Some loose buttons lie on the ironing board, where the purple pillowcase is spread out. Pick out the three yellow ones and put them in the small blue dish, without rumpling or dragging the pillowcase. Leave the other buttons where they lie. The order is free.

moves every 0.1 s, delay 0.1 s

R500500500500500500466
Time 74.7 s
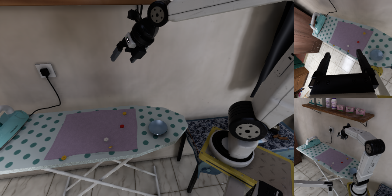C537 R478548368440574531572532561068

R495504498500499500500
R488511495500497499500
R480519491500495498500
R473526488500493497500
R467531486501491496500
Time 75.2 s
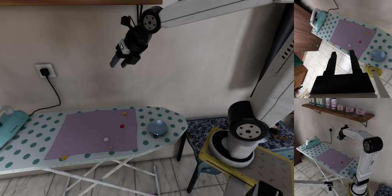C537 R470555364440575527569530566034

R464534484501490496500
R463535483501491495500
R463535483500491495500
R463535484501491495500
R463535484501491495500
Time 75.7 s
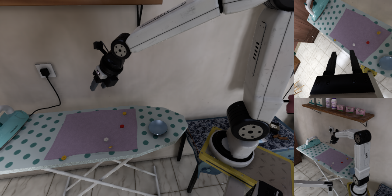C537 R450573356443580519559523577034

R463536484501492494500
R463536484501492494500
R463535484502492494500
R463535484502492494500
R464536485502493494500
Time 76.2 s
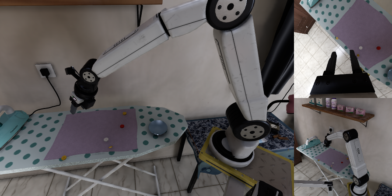C537 R431592348450586513549515586034

R465537485502493494500
R466538486502493494500
R468541487502494495500
R471544489502495495500
R475546491502495495500
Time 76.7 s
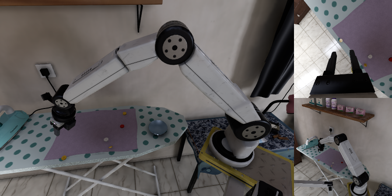C537 R413613341459590511540507591034

R479547493502496495500
R483548496502497496500
R488546498501498497500
R492540499501498497500
R495530500
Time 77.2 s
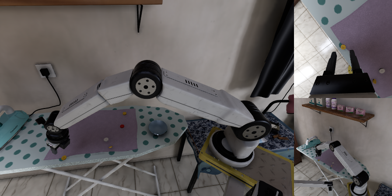C537 R405637338465593512535501594034

R498521501501499499500
R499512501
hold
hold
hold
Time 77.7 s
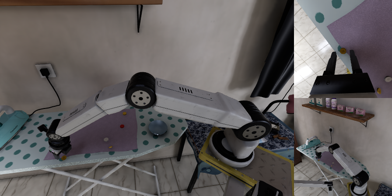C537 R405643339466593512534500594034

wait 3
R499506500
R498511500
R498513500
R498512500
R500511499
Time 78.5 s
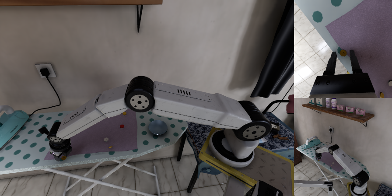C537 R404647339466593512534500594034

R500507499
hold
R500501500
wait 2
R500500500500500499497
R500500500500500499496
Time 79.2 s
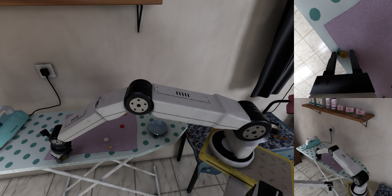C537 R404650338466593512534500594034

R500500500500500500500
R500500500500500501497
hold
R500500500500500500497
hold
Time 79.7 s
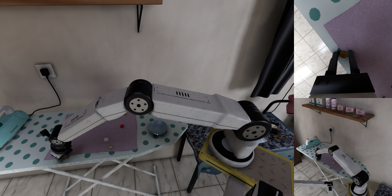C537 R404650338466593512534500594024

R500500500500500500497
hold
R500500500500500500497
hold
hold
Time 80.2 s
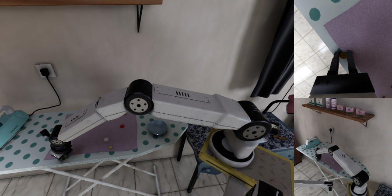C537 R404650338466593512534500594020

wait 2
R502491501500501500500
R505481503500502500500
R516476507499504499500
R529478512499507499500
R540483517499510499500
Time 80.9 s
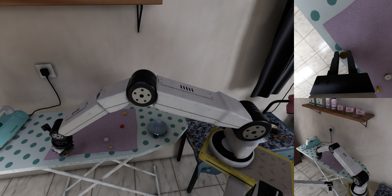C537 R411642341468594514540501592020

R547489520500511499500
R550494521500512499500
R551497521499513499500
R552499521499514499500
R552500520499515499500
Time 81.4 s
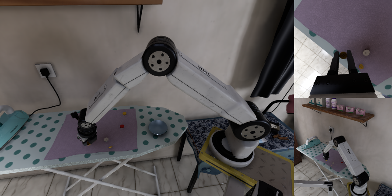C537 R437638352472594519560501580020

R551501520499515499500
R551501521499516499500
R551500521499517499500
R551500521500517499500
R551500521500518499500
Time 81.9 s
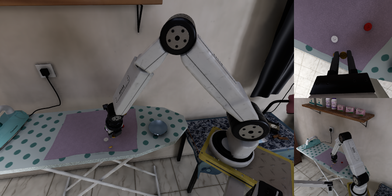C537 R464638363480595525580501560020

R551500520499518499500
R550500520499518499500
R548501519499519499500
R546501519500519499500
R546501518500518499500
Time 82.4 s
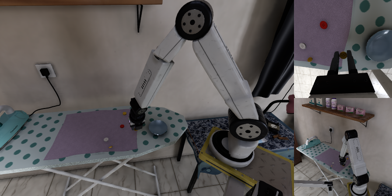C537 R489638373490595529595501530020

R545501518499518499500
R544502517499518499500
R541504516500518499500
R536507514500516499500
R526510510500512499500
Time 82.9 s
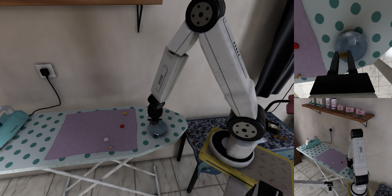C537 R511640382500596529600500499020

R516512506500507500500
R507508503500503500500
hold
R500500500
hold
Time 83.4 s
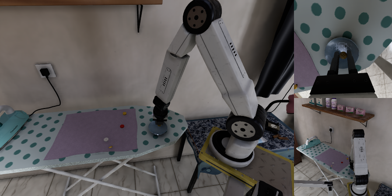C537 R516643383502596529600500492020

hold
R500506500
R500512500
R500514500
R500511500
R500506500
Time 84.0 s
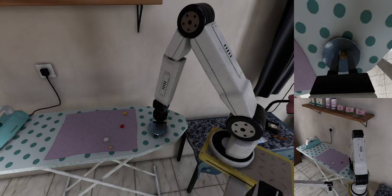C537 R516648383502596529600500492020

hold
hold
R500500500500500500507
hold
hold
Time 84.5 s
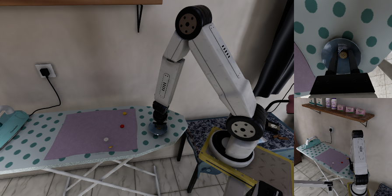C537 R516649383502596529600500492027

hold
R500498500
R498491501500498500500
R494483503500496500500
R485480508501492500500
R475482512501489500500
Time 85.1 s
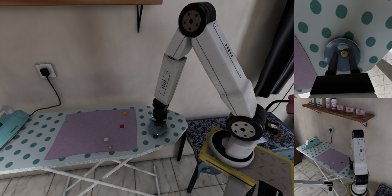C537 R514644384501596529600500496027

R467486517501487500500
R462490520501484501500
R459495521501482501500
R458497521501482500500
R457499522501482500500
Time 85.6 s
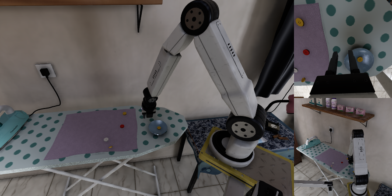C537 R495639394492595530597501523027

R456500522501482500500
R456502523501483501500
R457503523501484501500
R462506522501486500500
R468508519501489500500
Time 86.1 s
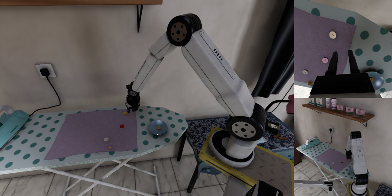C537 R473639406483595528586500550027

R478509514501493500500
R488509509501496501500
R495507505
hold
hold
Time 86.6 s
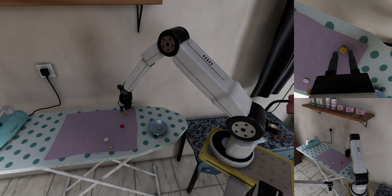C537 R464644411480594527581500558027

hold
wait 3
R499505501500500500509
R498510502
R498513502
R499512501
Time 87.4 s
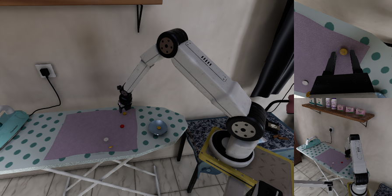C537 R464646412480594527581500558036

R500510501
R500507501
hold
R499501500
hold
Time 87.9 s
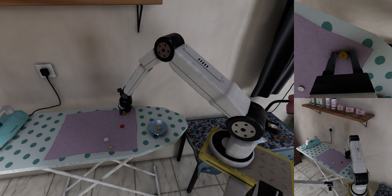C537 R464650412480594527581500558036

hold
hold
R501500500500500500497
R501500500500500500496
R500500500500500500497
hold
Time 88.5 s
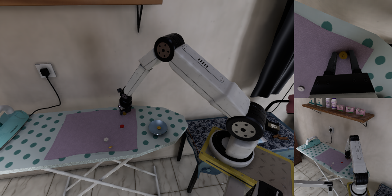C537 R464650412480594527581500558030

R500500500500500500497
R500500500
R500500500500500500497
hold
R500500500500500500497
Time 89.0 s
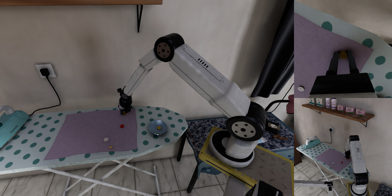C537 R464650412480594527581500558024

hold
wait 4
R501491499500501500500
R504482497500504500500
R513477491500507500500
R523479485499509499500
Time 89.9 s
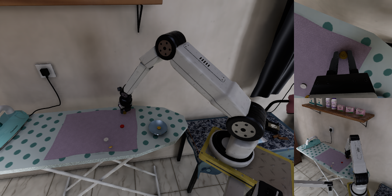C537 R465645411481594528583500555023

R533483478499513500500
R539489474499516500500
R542494472499517500500
R542497472499517499500
R542499471498517499500
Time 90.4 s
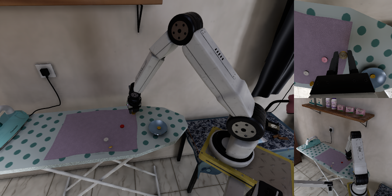C537 R484638399489595530595501532023

R541500472498518499500
R542502472499518500500
R542504472499517500500
R537506474499514499500
R531508478499511499500
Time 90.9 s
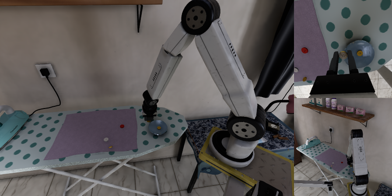C537 R505639384499595530600501503023

R521510485499508500500
R512511492499506500500
R505508496
R502504499
hold
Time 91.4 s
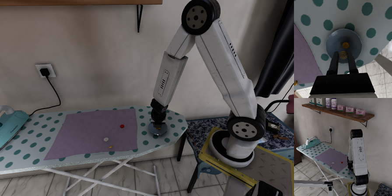C537 R513643378502596529600500492023

R500500500
hold
R500503500
R500510500
R500513500
R500512500
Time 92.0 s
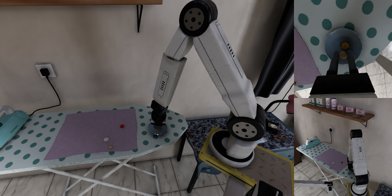C537 R513646378503596529600500492023

R500508500
R500504500
hold
hold
R500500500500500500507
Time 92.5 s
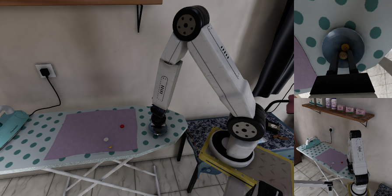C537 R513649378502596529600500492023

hold
hold
hold
R500499500
R498490499500499500500
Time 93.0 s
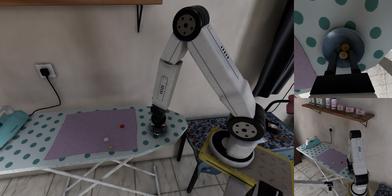C537 R513649378502596529600500492030

R494481496500497500500
R482478490500493500500
R469481484501489500500
R459486479501485500500
R454491476500484500500
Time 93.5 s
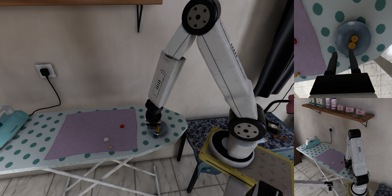C537 R502640372498595530600500507030

R452496474500484500500
R452498474501485500500
R452500474501486500500
R452501475500487501500
R452502476500489501500
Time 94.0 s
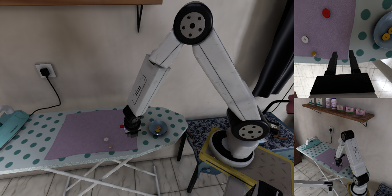C537 R476639358490595529594500533030

R453503477501490501500
R459506481501492500500
R467508487500494500500
R478510495
R487510500500499501500
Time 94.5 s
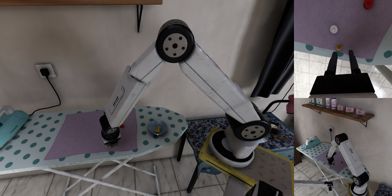C537 R457642350486595528589499545030

R495507502
hold
hold
R500499500
hold
hold
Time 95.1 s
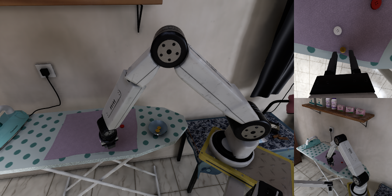C537 R456644351486595529589500545030

hold
R499505501
R498510502
R498513503
R499512502
R499510501
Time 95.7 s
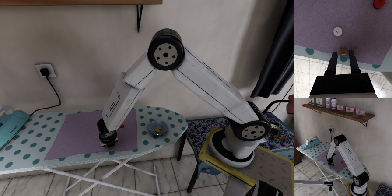C537 R455648352486595529589500545030

R500507500
R500503500
R500501500
hold
hold
hold
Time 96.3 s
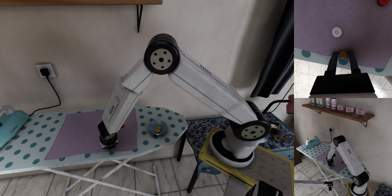C537 R455650352486595529589500545030

R500500500500500500497
R500500500500500500496
R500500500500500500497
hold
R500500500500500500497
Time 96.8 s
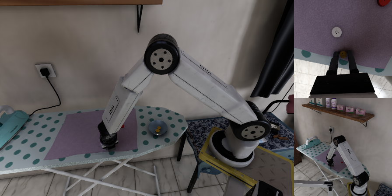C537 R455650352486595529589500545024

hold
R500500500500500500497
hold
R500500500500500500497
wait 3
R501491501
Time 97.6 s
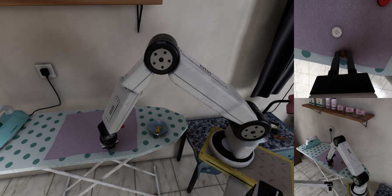C537 R455650352486595529589500545018

R504481503500501500500
R515477508500503500500
R527479514500506499500
R537483520499508499500
R543488524499510500500
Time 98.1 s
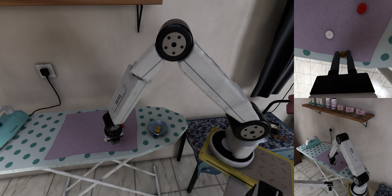C537 R463641356488595529592500540018

R546494526499511500500
R547497526499512500500
R548499526500513499500
R548501525500514499500
R547502525499515499500
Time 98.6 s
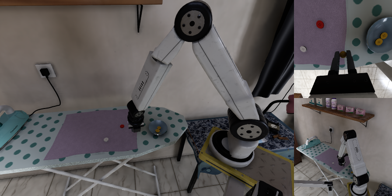C537 R490638371495595530599500516018

R546503525499515500500
R541505522500514500500
R535508518500512500500
R523511513500508500500
R513512507500505499500
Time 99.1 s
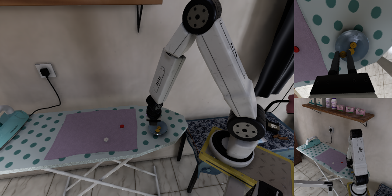C537 R509642381501596529600500494018

R506508503
hold
R500500500
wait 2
R500506500
R500511500
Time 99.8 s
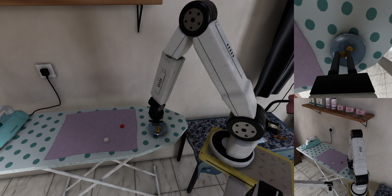C537 R511644382503596529600500492018

R500512500
R500509500
hold
hold
hold
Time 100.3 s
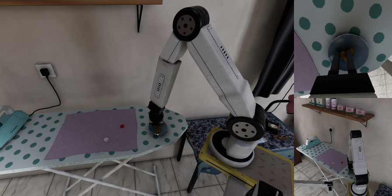C537 R511648382503596529600499492018

R500500500500500501507
hold
hold
hold
hold
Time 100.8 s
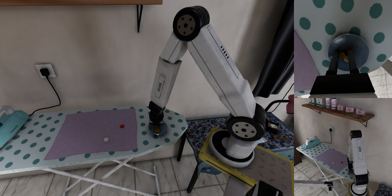C537 R511648382502596529600500492025

hold
R500495500
R500485500
R500474501
R500466501500499499500
R500461500500498499500
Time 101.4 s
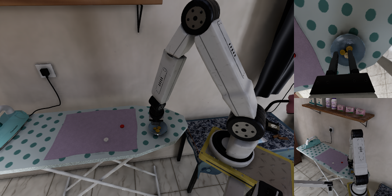C537 R511639382502596529600500492025

R499459499500498500500
R500463499
R500471500500499500500
R500480500
hold
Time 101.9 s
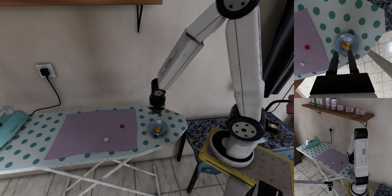C537 R511621382501596529600500495025

R500498500
hold
hold
hold
hold
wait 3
